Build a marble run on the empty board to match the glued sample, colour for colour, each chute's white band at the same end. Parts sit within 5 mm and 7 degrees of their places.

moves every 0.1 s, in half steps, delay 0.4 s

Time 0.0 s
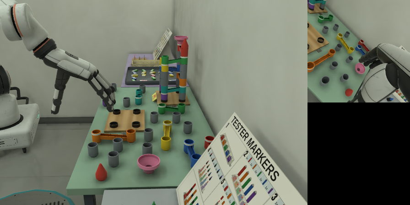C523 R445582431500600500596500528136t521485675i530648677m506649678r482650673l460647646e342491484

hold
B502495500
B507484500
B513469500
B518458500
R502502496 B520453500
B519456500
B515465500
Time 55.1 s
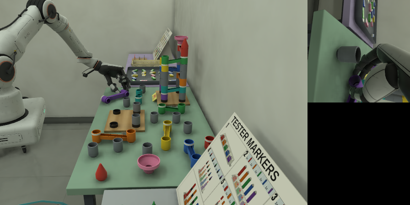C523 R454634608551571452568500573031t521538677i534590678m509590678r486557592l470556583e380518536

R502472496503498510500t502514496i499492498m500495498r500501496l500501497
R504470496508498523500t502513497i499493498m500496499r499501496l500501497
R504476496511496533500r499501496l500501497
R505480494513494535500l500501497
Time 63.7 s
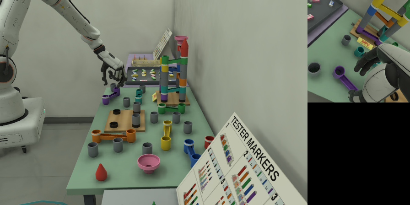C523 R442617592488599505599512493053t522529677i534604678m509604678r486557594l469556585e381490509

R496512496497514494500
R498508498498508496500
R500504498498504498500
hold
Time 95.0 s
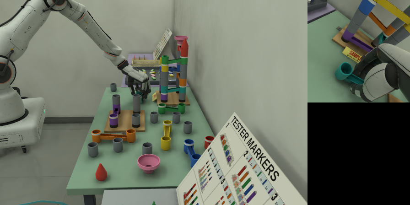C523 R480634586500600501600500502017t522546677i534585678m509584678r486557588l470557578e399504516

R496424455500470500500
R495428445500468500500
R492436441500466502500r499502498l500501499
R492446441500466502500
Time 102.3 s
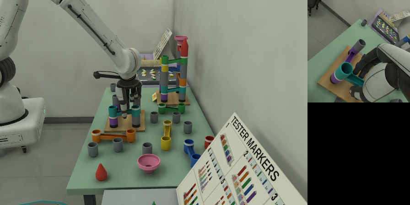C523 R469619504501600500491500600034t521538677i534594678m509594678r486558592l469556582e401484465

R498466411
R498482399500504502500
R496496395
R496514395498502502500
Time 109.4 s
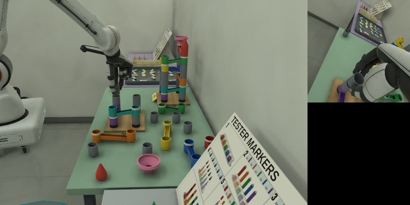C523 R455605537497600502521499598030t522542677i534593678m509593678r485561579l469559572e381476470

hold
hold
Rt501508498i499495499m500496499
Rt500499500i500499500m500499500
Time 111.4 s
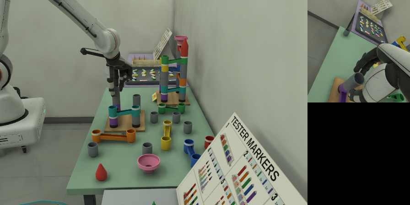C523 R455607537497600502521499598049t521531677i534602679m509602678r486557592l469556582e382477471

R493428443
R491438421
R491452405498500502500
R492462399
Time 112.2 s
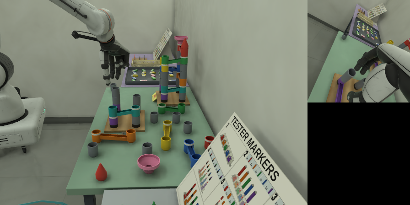C523 R453585518499600503521498598063t521524677i534609679m509609678r486557594l470555584e362474462

R490526395
R490536399
R489546401496500502500
R491554405
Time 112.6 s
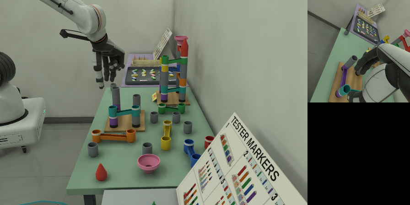C523 R450584495500600503522497598063t521524677i534609679m509609678r486557594l470555584e357474462

R490562411
R490570415
R491574425496500500500
R492574433
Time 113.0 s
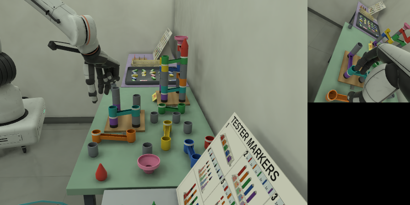C523 R448592473500600503522498598063t521524677i534609679m509609678r486557594l470555584e364474461

R493566449
R495556467
R498544482
R499530492496500500500
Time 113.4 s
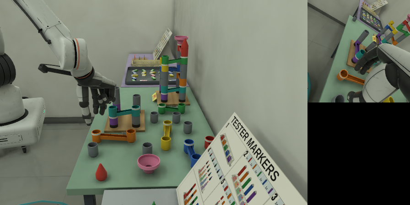C523 R446607456500600502522498598063t521524677i534609679m509609678r486557594l470555584e377476453

R498516496
R498506500
hold
hold
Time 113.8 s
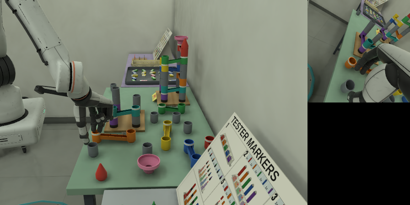C523 R445619449499600501522499598063t521524677i534609679m509609678r486557594l470555584e384478448

hold
hold
hold
R500500502
hold
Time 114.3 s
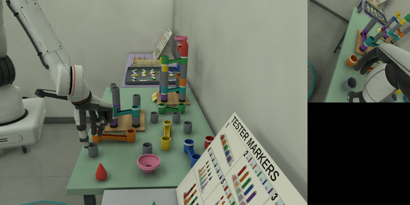C523 R445620449500600500522500598063t521524677i534609679m509609678r486557594l470555584e385478448

hold
R498512500t500503500i500497500m500499500
R498524500t500507500i500494500m500495500
R498530500498500498500i500493500
R498532500t500505500i500493500m500495500
R498530500t500504500i500493500m500495500
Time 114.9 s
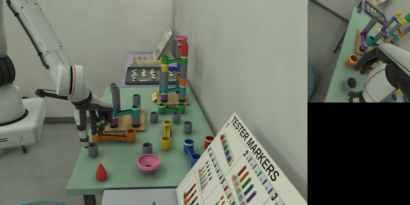C523 R445620449500600500522500598063t521524677i534609679m509609678r486557594l470555584e385478448

R500524500t500504500i500493500m500495500
R500514500t500504500i500493500m500495500
R498506500t500505500i500493500m500495500
R498502500t500505500i500493500m500495500
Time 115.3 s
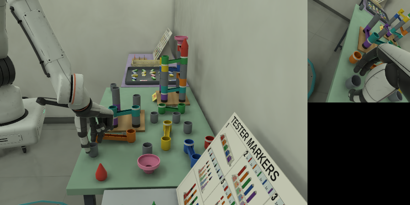C523 R445628449500600500522500598047t521532677i534599679m509602678r486557594l470555584e390480445

Rt500505500i500493500m500495500
Rt500500499i500498499m500495500
Rm500495500
Rm500495500
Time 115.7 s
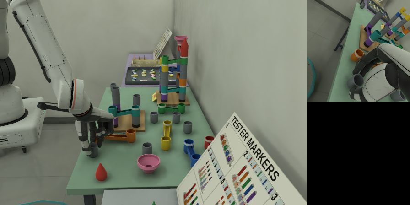C523 R445631449501600499522500598035t521537677i534591679m509595678r486557594l470555584e392481444

Rm500495500
Rt500505499i499497499m500499499
Rt501511498i499495499m500498498r500501497l500501497
Rt501515497i499493498m500496497r500500496l501501496
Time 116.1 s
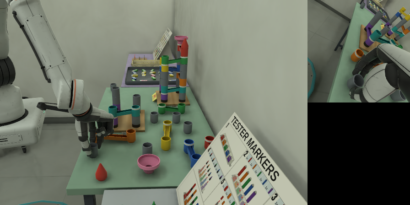C523 R445631449501600499522500598033t521536676i534590678m509590678r486557594l470555584e392481444

Rm500495498r500500496
Ri499492498m499494498r500500496l501501496
Rr500500496
Rt501514497r500501496l500501497
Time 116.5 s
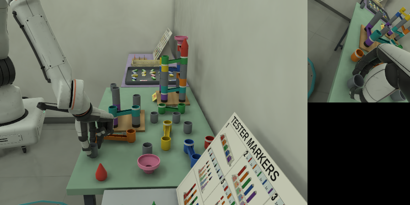C523 R445631449501600499522500598030t521537676i534589678m509589678r486557591l470556582e392481444

R500496500r500501496l500501497
R500482502i498493498r500501496l500501497
R500464504t501514497m500494498r500501496l500501497
R500446516r499501497l500501497
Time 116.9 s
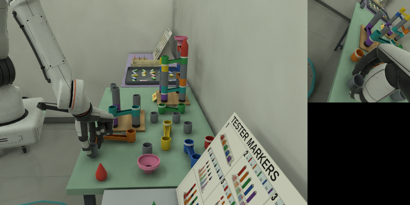C523 R445631449501600499522500598029t521538676i534588678m508589677r486557586l470557577e392481444

R505434533
R511436557502500502500t500514497r499502498
R515446578
R518456588
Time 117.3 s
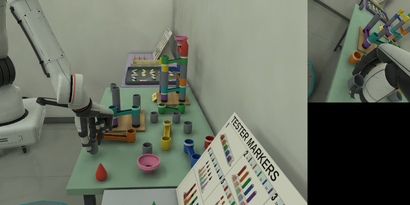C523 R445625449501600499522500598029t521538676i534588678m508589678r486558582l469559574e389480446

R518456590
R517456592
R517454592504500500500
R518456590
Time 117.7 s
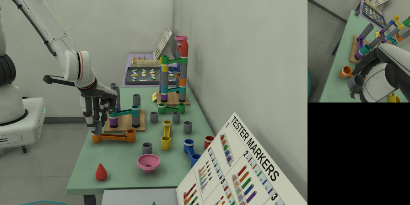C523 R448612463500600499522501598029t521538676i534588678m508589678r485560580l469559572e378476455

R518458588
R517464580
R515474570
R509498551
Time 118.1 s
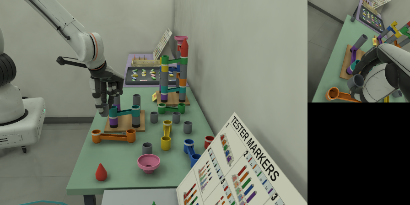C523 R452603483499600499522501598029t521538676i534588678m508589678r485560580l469559572e371474460

R507520535
R504526518504500500500
R501522506
R500514500
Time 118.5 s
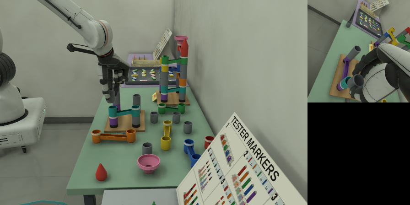C523 R456597501499600499522501598029t521538676i534588678m508589678r485560580l469559572e369474462

hold
hold
hold
R498504498
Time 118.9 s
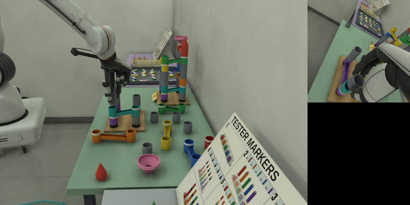C523 R456602503499600500522500598029t521538676i534588678m508589678r485560580l469559572e374475463

R498510496502500498500
R500512498
R500510498
R498510500
R498510500
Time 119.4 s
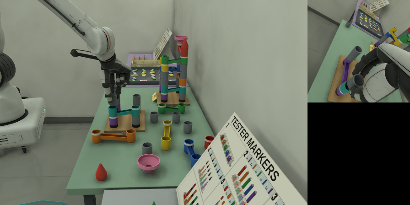C523 R456602503499600501522499598029t521538676i534588678m508589678r485560580l469559572e374475463

R498508500
R500512498
R500512498
R500510498t499514497i499492498r500501499
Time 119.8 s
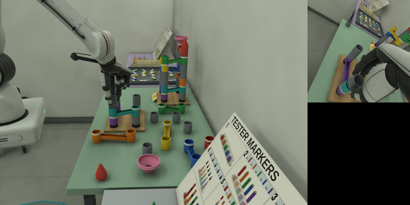C523 R456605503500600502522498598029t521538676i534588678m508589678r485560580l469559572e376475463

R500506498
hold
hold
Rt500507499i499496499m500498499
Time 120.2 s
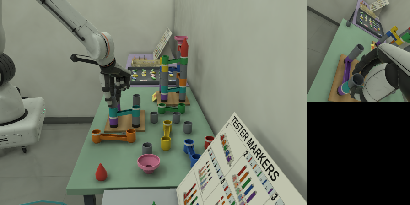C523 R456606503500600502522498598029t521538676i534588678m508588677r485560580l469559572e377475463

Rt501500500i499500500m500499500
Rt500499500i500501500m500501500
R500498500t500499500i500502500m500502500
Rt500499500i500502500m500503500
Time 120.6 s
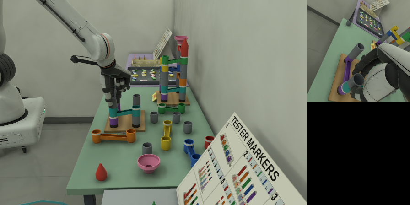C523 R456607503500600502522498598029t520538676i534588678m508588677r486561579l469559572e377475463

Rt500498500i500503500m500503500
Rt500492500i500511500m500510500r500498505l501498504
Rt501493500m500510500l500498504
Rt501497500r500496506l501497505
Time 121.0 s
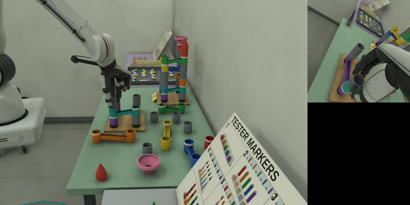C523 R456607503500600502522499598033t520536677i534590678m508590678r486561579l469559572e377475463

Rt501501500m501503500r500499507l501498507
Rt501502500r500499506
R498500498r500501505l500500505
R498494498r500500503
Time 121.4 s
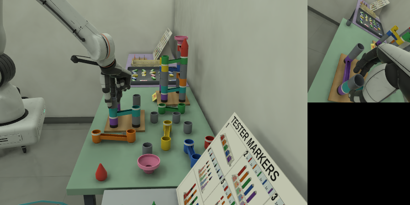C523 R456607503500600502522499598050t520529676i534601678m508601678r486558585l469557577e377475463

R498478500r500500503
R496460496i499500500l501500501
R491448489500496500500
R480446476500492500500
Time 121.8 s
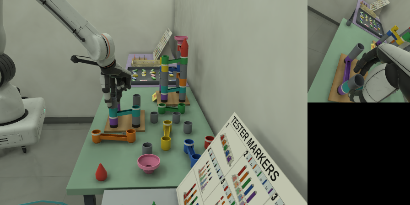C523 R456606503500600502522499598049t521531676i534601678m509602678r486557592l469555584e377475463

R464456458498490502500
R453464445498490502500
R451468443500490502500
R457470450500490502500
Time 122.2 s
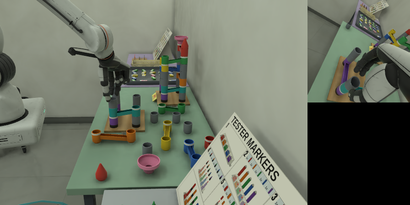C523 R454596501500600502519498598049t521531676i533601678m509602678r486557594l470555585e368474462

R464476458498492504500
R471482467
R480490476498496504500
R487494485
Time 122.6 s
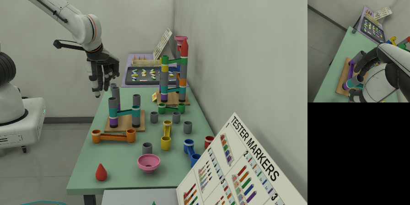C523 R445589491501600502512498599049t521531676i533601678m509602678r486557594l470555585e359474462

hold
hold
hold
R499492486
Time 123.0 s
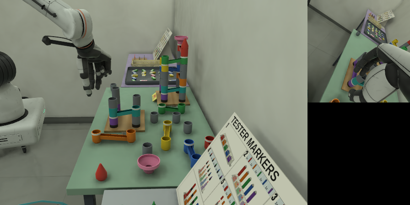C523 R439586484501600501509499600049t521531676i533601678m509602678r486557594l470555585e351474463

R499488470500498500500
R497502449500496500500
R498522432
R503542422498496502500
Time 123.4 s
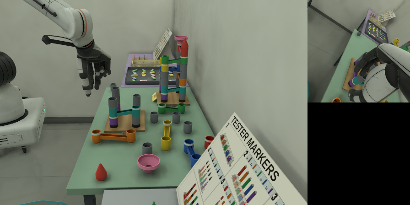C523 R439586484500600501509499600049t521531676i533601678m509602678r486557594l470555585e352474463

R511556425498494502500
R528570442498492500500
R545578468498492500500
R556574505496492500500
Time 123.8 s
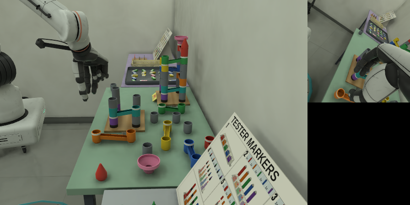C523 R439588471500600502507498600049t521531676i533601678m509602678r486557594l470555585e354474463

R559564534496492500500
R556552549496494498500
R549544553498496496500
R536538544
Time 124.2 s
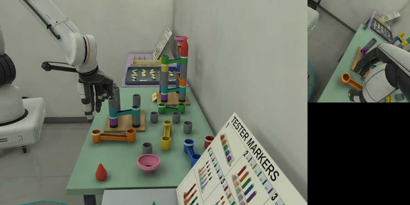C523 R448605462499600501500499600049t521531676i533601678m509602678r486557594l470555585e379476455

R525534533500498496500
R514526517
R505520509
R500510502
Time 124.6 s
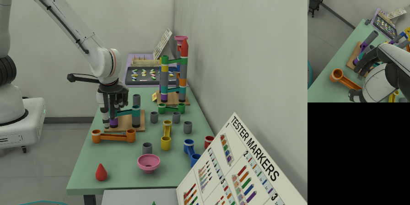C523 R458615471498600499497501600049t521531676i533601678m509602678r486557594l470555585e391479455

hold
hold
hold
R498516500t500505500i500494500m500495500
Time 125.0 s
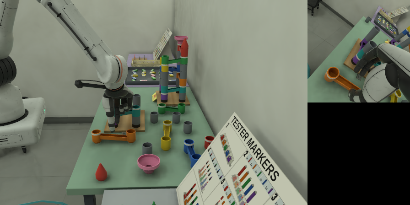C523 R461620475499600499496501600049t521531676i533601678m509602678r486557594l470555585e397482455

R498534498500500498500
R498544498i500494499m500495500
R500542500t500504500i500494500m500495500
R500538500
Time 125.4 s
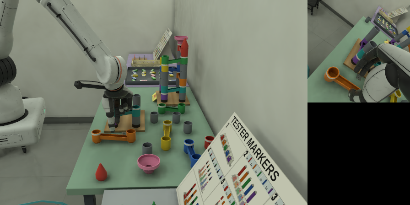C523 R461622475500600500496500600047t521532676i533600678m509601678r486557594l470555585e398482455

R500532500t500504500i500496500m500495500
R498520500t500504500i500494500m500495500
R498510500t500504500i500494500m500495500
Rt500504500i500495500m500495500
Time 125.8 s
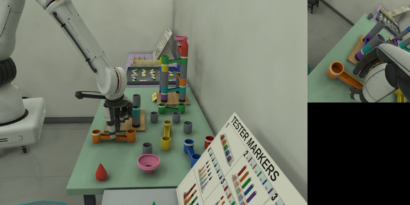C523 R461630475500600500496500600035t522537677i533592678m509594678r486557594l470555585e403485454

R498500500t500504500i500494500m500495500
Rt500504500i500494500m500495500
Rt499500500i500499499m500495500
Rt500503499i500497499m500499500
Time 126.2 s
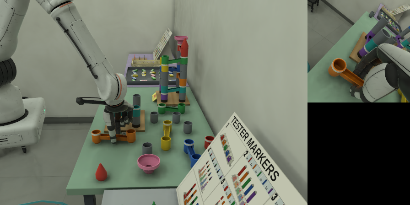C523 R461634475500600500496500600022t522543677i533585678m509588678r486557594l470555585e407487453

Rt501510497i499494498m500498498r500500497l500500498
Rt501516496i499492498m499496497r500500496l501500496
Rt501517495i498491497m499494497r500500496
Rt502516496r500500496l501501496
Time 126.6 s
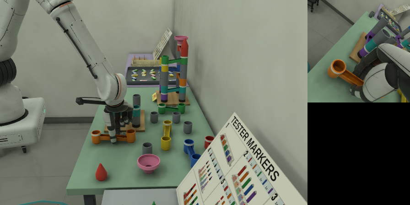C523 R461634475501600500496500600020t521542677i534583678m509583678r486557594l470555585e407487453

Rr500500496l501501496
R498496500r500501496
R500480500r500501496l500501497
R502460498r500501496l500501497
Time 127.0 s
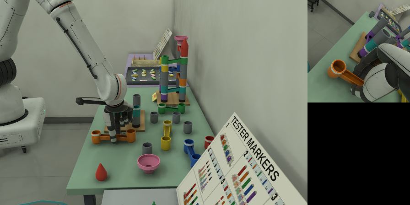C523 R461634475500600500496500600017t521545676i534582678m509584677r486557590l470555581e407487453

R519442490
R540432482r499501497l500501497
R559430473
R571434469r499502498l500501498
